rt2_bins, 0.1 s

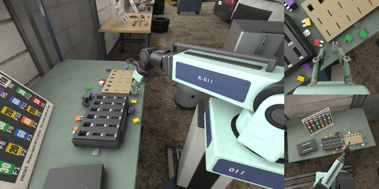R -239 -477 71, -14 -38 -91, -94 34 0, 39. Base. Camera 379 -245 537, -75 -23 -62, -30 96 0

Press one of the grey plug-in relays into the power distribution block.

0 128 128 128 128 128 128 152 128 128 128
